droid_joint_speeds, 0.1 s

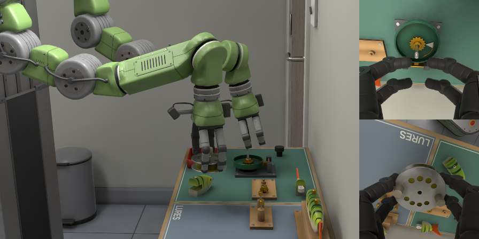R joints -11 4 53 49 51 -136 -63, 551 -110 897, 0 0 -100, -57 83 0, 58, tips 19 -37 146, 18 37 146, -18 39 146, -18 -37 146. L joints -8 -4 56 48 27 -106 -30, 586 156 856, 23 8 -97, -33 94 0, 20, tips 19 18 131, 18 -18 131, -18 -18 130, -18 17 131. Torso joints 738. Base. Camera 1024 -1315 1359, -40 88 -27, 92 40 -4

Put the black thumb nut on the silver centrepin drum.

[-0.26, 0.16, -0.10, -0.14, -0.10, 0.14, 0.17, 0.66, 0.000, 0.000, 0.000, 0.000, 0.000, 0.000, 0.000, 0.000, 0.000, 0.000, 0.000, 0.000, 0.40, 0.54, -0.18, -0.59, -0.02, -0.07, 1.09, 0.77, 0.000, 0.000, 0.000, 0.000, 0.000, 0.000, 0.000, 0.000, 0.000, 0.000, 0.000, 0.000, 0.000, 0.000, 0.000, 0.00]
